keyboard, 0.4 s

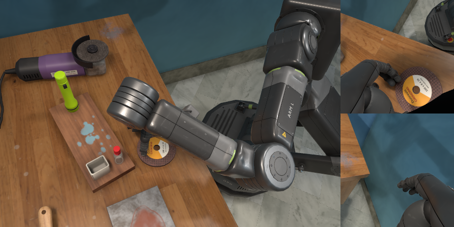R 88 414 829, 0 100 0, -88 0 47, 96, tips 15 -12 123, 21 106 124, 4 106 125, -13 107 122, -28 104 102. L -19 593 313, -2 96 -27, -6 -27 -96, 58, tips 15 -11 124, 24 -83 125, 6 -83 125, -10 -40 66, -21 -39 59. Camera 628, 6 83 55, 100 -7 0

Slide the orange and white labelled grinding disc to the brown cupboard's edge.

L> d4 r8 s4 q2
